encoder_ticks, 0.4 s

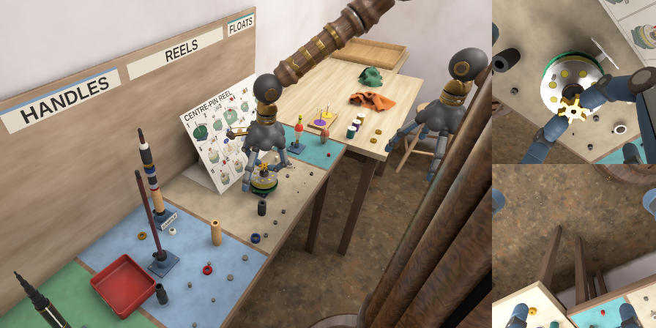R joints 37 27 -88 105 28 -104 -32, 505 7 185, 0 0 -100, 0 100 0, 195, tips 0 -110 179, 109 0 179, 0 109 179, -109 0 179. L joints -9 75 139 109 -53 -53 136, 381 491 105, 0 0 -100, 25 97 0, 25, tips 0 22 162, 116 0 177, 0 -23 162, -116 0 177. Torso joints 565. Base. Camera -391 301 764, 74 24 -63, 31 -95 0
2468,2356,1047,3239,2364,866,1685,195,0,-110,179,109,0,179,0,109,179,-109,0,179,1945,2902,3626,3287,1445,1445,3595,25,0,22,162,116,0,177,0,-23,162,-116,0,177,565,0,0,2048

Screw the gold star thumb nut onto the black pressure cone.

2467,2356,1047,3239,2364,865,1685,195,0,-110,179,109,0,179,0,109,179,-109,0,179,1948,2891,3631,3272,1451,1451,3597,11,0,18,159,116,0,178,0,-17,158,-116,0,177,565,0,0,2048
